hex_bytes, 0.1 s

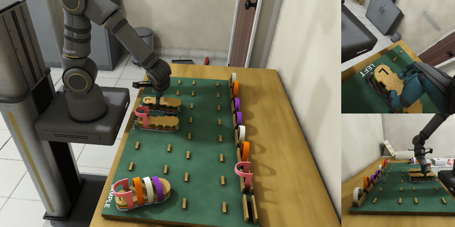R -39 600 860, -3 100 1, 11 0 99, 21, tips 13 15 91, 14 62 92, 5 37 55. Base. Camera 650, 1 61 79, 100 -1 0

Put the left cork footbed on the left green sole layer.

800800800800800800EAD800800800800800800800800800800800800
